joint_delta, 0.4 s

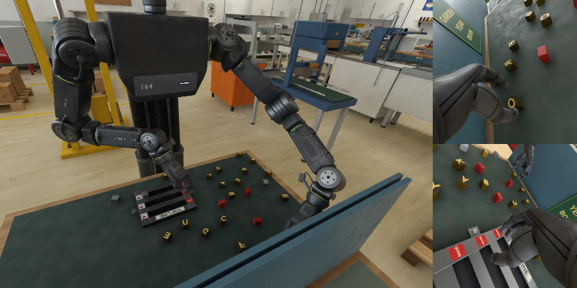R joints -26 21 -50 125 -24 -58 26, 211 -3 921, 1 0 -100, 86 51 1, 38, tips 13 14 105, 20 65 105, 6 64 105, -9 34 54, -18 33 49. L joints 39 37 -51 55 96 -62 -85, 524 257 903, -1 -1 -100, -20 98 0, 37, tips 13 -14 104, 20 -64 105, 5 -65 105, -9 -34 56, -18 -33 50. Torso joints 923. Base. Camera 751 -171 1474, -73 42 -54, 46 88 5

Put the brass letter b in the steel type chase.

R780389385325792460249499t500500500i500499500m500501500r500500501l501500501 L500499501496499505498499t500499500i500500500m500500500r500500500l501500500 B500500500
